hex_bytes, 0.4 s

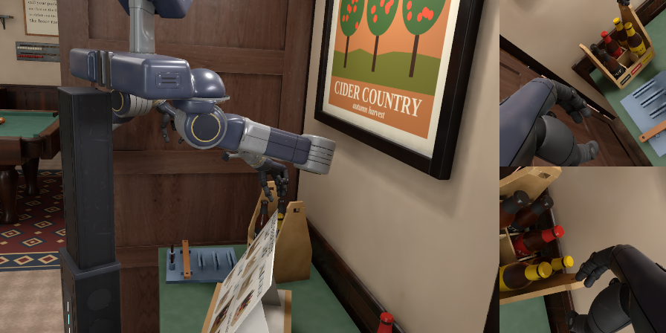R 114 463 1339, 33 92 -19, 61 -6 79, 40, tips 15 19 124, 24 75 125, 6 74 125, -10 40 66, -21 39 60. L -259 346 1562, 1 100 -1, -99 0 -11, 31, tips 15 -24 125, 24 -70 125, 7 -70 125, -10 -40 66, -22 -39 59. Base. Camera 788, 2 27 96, 100 -6 0

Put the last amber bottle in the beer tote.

41B61E8EE8E2842B54940800800800800800800800800800800800800800800800800800800800800800AD4800800800800800800800800800800800800800800800800800800
